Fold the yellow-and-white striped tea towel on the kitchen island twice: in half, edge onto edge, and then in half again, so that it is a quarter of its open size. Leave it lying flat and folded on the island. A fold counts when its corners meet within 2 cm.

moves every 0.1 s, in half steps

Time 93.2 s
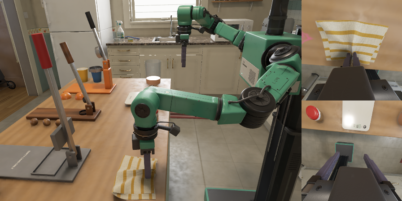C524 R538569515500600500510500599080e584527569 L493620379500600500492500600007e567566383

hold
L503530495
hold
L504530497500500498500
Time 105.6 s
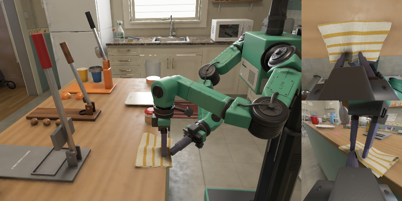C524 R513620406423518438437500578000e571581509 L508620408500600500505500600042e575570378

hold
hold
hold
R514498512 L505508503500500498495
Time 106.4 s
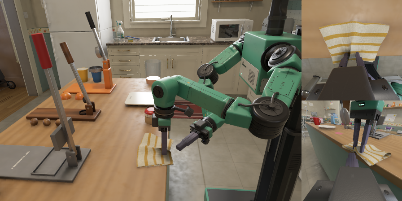C524 R522618411424517438437500578000e570583515 L508620409499600500505500600024e575570378

R531496519 L502508500500500498490
R518498513
L504508501500502500492
hold
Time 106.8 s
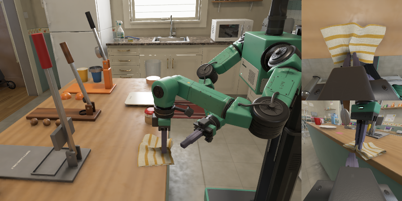C524 R525618413423517438437500578000e571583519 L508620409499600500506500600007e575570378

L504508499498500498500
hold
hold
hold
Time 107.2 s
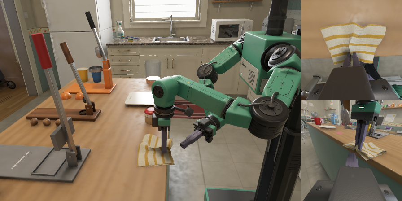C524 R525618413423517438437500578000e571583519 L508620409499600500505500600006e575570378

hold
hold
R506486525503504491500
R508472551505508481500 L504506499
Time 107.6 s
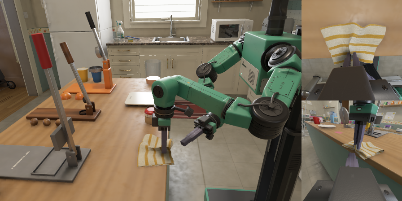C524 R526616417423522440439502579000e570583521 L508620409499600500505500600006e575570378

R509464573508512474500e486474565 L502494500
R512456587510516472500e486466569 L498478498
R514454591510516470500e490464568 L490458502500500500500
R516452593509516468500e496462565 L490444504500500500495
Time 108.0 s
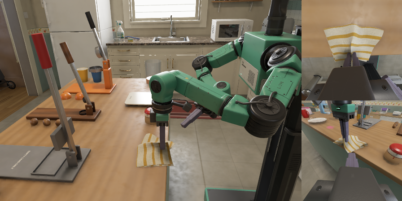C524 R528607435425543450448509585000e568577536 L506614409500600500505500600005e573569378

R515452595509518468500e500460563 L488440504e479474507
R515454595509518468510e503458558 L488442504e478462503
R514454593511516468506e507456556 L488444502e480458501
R512456591511516468514e508454551 L487444496e484458502
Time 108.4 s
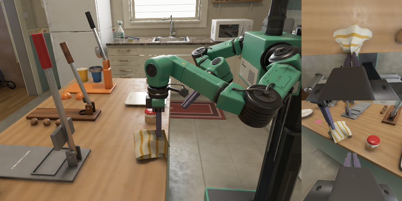C524 R531597455433563462462514591002e569568550 L503601409500600500505500600004e569562379

R511458585511516468500e509454545 L485448482e488458500
R512460579511516468524e511464535 L485454468500502500500e491464497
R512462577509518468500e515502520 L484468452e496480499
R512462577511518466512e512514512 L487480439500502502500
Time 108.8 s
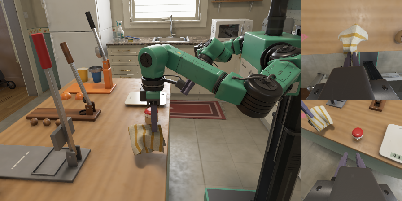C524 R533589473446580474476515596037e572562558 L499593400500600500506500600004e567555379

R510464579511516466500 L486486433500502502500
R510464577511516468512 L486488433498504500500
R510462579511516468500e505460519 L488490435498504500500
R508460580511516466512e508444525 L488490435
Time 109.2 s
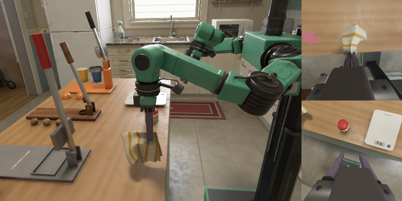C524 R535581489466593486490511599061e574558562 L496591385500600501509499600004e567552378

R510460579511516466500e512436526 L488488435498502500500
R510460579509516468512e516434524 L488488437498504500500
R510462577509516468500 L490490451
R511464573509516468506e516444512 L494492464
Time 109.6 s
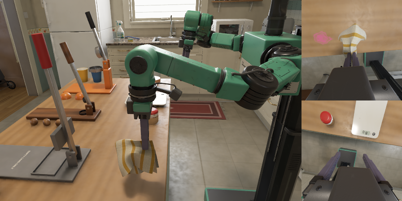C524 R537573506489599496504505600080e578545567 L493589373501600501510499599004e564549381

R510470561508512474500e516448510 L497496482
R507476543505510483500e509466503
R506488523504506489500e504484501
Re500492498
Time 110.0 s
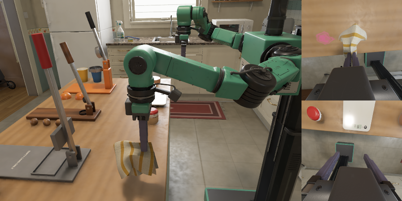C524 R538569514500600500511500599080e580536569 L492589371500600500510500599004e564549382

R502498502
hold
hold
hold
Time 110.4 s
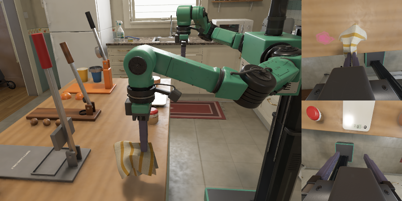C524 R538569514500600500511500599080e580536569 L492589371500600500510500599004e564549382

hold
hold
R497502492499488506500e500498500
R494502485498474510500e502490500
